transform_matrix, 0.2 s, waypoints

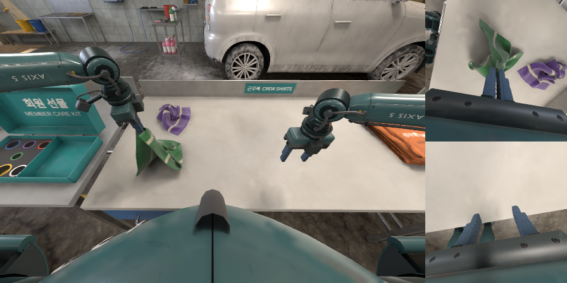R 402 -274 986, 1 0 -100, 2 -100 0, 60. L 474 246 1056, 13 0 -99, 96 26 13, 4. Base. Head 0 48. Camera 108 0 1392, 67 0 -74, 0 -100 0
right matrix: 1.000 0.018 0.010 0.402 0.018 -1.000 0.003 -0.274 0.010 -0.002 -1.000 0.986; gripper: 0.060
left matrix: -0.253 0.958 0.131 0.474 0.967 0.255 0.002 0.246 -0.032 0.127 -0.991 1.056; gripper: 0.004
base: 0.000 0.000 0.000
head: 0.000 0.837

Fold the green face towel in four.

left matrix: -0.210 0.962 0.174 0.482 0.977 0.212 0.004 0.232 -0.033 0.171 -0.985 1.085; gripper: 0.000
head: -0.003 0.836
